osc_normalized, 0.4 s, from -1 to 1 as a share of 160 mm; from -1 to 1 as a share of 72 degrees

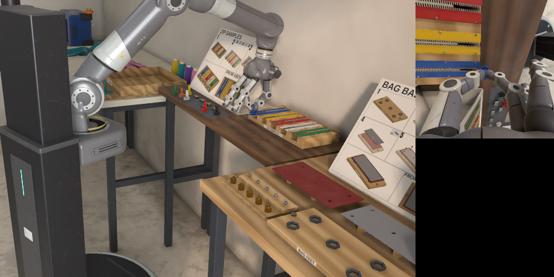R 603 -256 915, -12 5 -99, -93 35 13, 0, tips 0 -10 174, 30 100 175, 0 9 178, -30 100 175. Camera -727 -1152 1406, 72 59 -37, 65 -76 5

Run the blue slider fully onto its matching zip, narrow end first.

[0.047, -0.018, -0.005, 0.000, 0.000, 0.000, 1.00, 0.000, 0.000, 0.000, 0.000, 0.000, 0.000, 0.000, 0.000, 0.000, 0.000, 0.000, 0.000]
